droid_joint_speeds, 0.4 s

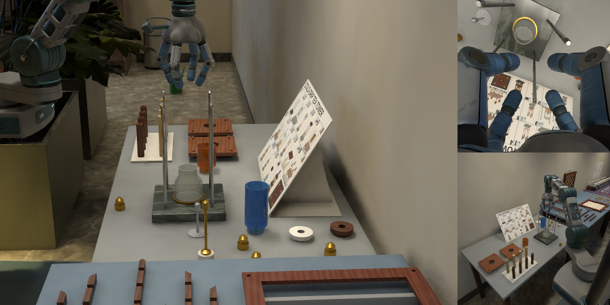R joints 28 -6 34 56 0 91 -94, 635 -248 1068, 0 0 -100, 30 95 0, 55, tips 0 -37 158, 37 0 158, 0 37 157, -37 0 157. Torso joints 580. Base. Camera 797 -1820 1459, -3 94 -35, 100 3 0

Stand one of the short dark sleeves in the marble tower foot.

[-0.02, -0.41, -0.52, 0.98, 0.01, -0.46, 0.46, 0.65, 0.000, 0.000, 0.000, 0.000, 0.000, 0.000, 0.000, 0.000, 0.000, 0.000, 0.000, 0.000, -0.001, 0.000, 0.000, 0.000]
